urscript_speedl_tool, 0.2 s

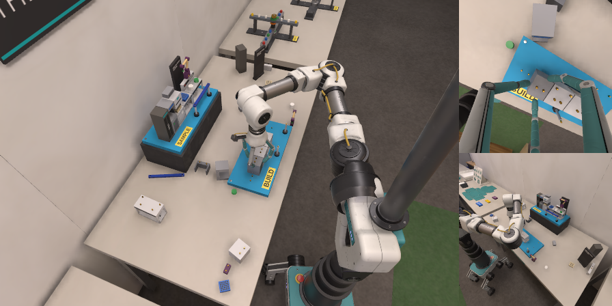R 73 985 697, 0 100 2, 37 -2 93, 51, tips 0 -20 197, 33 18 199, -33 18 199. Base. Camera 1084, -2 80 60, 100 3 0

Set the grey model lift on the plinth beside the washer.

speedl(in_tool([-0.019, -0.149, -0.161, 0.01, 0.00, -0.13]), a=5)
rq_move(144)
set_thumb([0.000, -0.089, 0.008])
set_index([0.035, 0.024, 0.003])
set_middle([-0.037, 0.024, 0.002])
set_base([0.000, 0.000, 0.00])
